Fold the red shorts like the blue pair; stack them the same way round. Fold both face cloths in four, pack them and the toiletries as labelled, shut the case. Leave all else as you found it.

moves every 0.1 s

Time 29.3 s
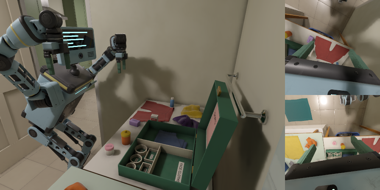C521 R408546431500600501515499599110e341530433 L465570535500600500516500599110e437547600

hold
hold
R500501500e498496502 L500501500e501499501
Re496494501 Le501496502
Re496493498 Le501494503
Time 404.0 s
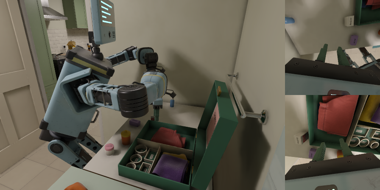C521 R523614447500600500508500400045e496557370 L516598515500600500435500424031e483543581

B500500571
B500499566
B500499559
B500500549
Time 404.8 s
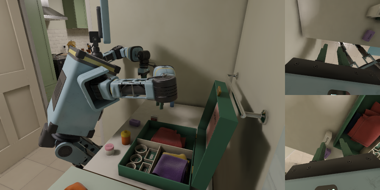C521 R530614478500600500534500406045e526557401 L505598543500600500458500409031e452543599

hold
hold
hold
hold
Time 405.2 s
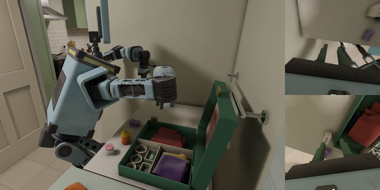C521 R530614478500600500534500406045e526557400 L505598543500600500457500410031e452543599

hold
R508499520501497499500
R517498540502494497500
R519499548502492497500
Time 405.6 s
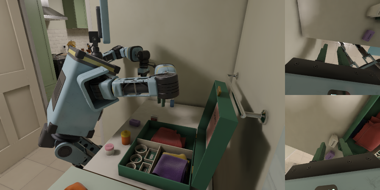C521 R534614489503600502539500408045e529556408 L505598542500600500457500410031e452543599

R519499546502492497500
R518498544503492497500e510496538
R518498543503492496500e508496537
R518499542503492496500e506498536
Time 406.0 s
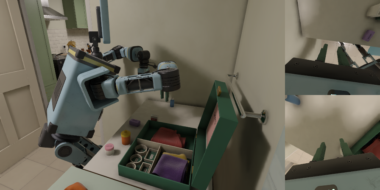C521 R542613509507600506550501414045e534555426 L505598542500600500457500410031e452543599

R518500541503493497500e504499535
R517500539503493497500
R516499539503492496500
R516499538503492496500
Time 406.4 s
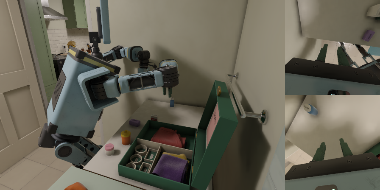C521 R549613526510599510560502420045e535555441 L505598542500600500457500410031e452544599

R516500537503493496500
R517503536503493496500
R516507535502494496500
R515513534502494496500
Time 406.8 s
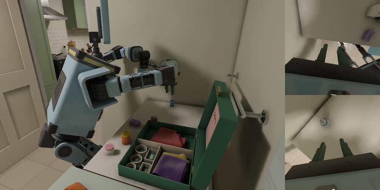C521 R556615542514598515568501427045e534557456 L505598542500600500457500410031e452544599

R515518533502494496497
R515522531503494496500
R514521528503495496500
R509513517
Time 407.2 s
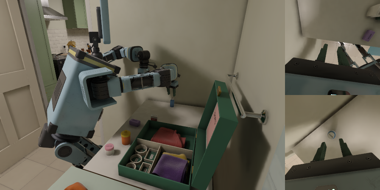C521 R561624555517597519574500433042e531564469 L505598543500600500457500410031e452544599

R503504505500499499500
hold
hold
hold
hold
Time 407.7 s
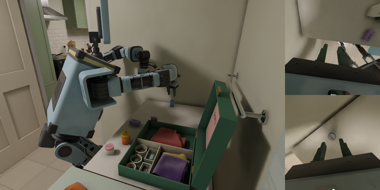C521 R562624555517597519574500433042e530565471 L505598542500600500457500410031e452544599

R501507502
R503514504
R503517505
R504516505
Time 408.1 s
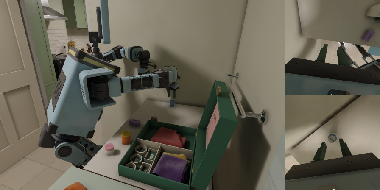C521 R562629557517597519574500433042e529568473 L505598543500600500457500409031e452544599

R504516505
R503515505
R502509503
hold
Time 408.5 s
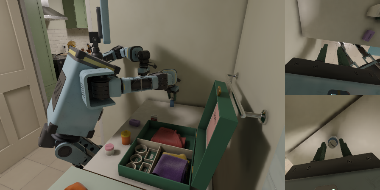C521 R564635559517597519574500433042e528571476 L505598543500600500457500410031e452544599

hold
hold
hold
R500500500500500500497
hold
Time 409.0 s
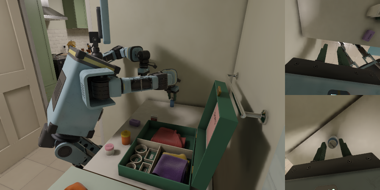C521 R564635559517597519574500433039e528571476 L505598543500600500457500410031e452544599

R500500500500500500497
R500500500500500500497
hold
R500500500500500500497
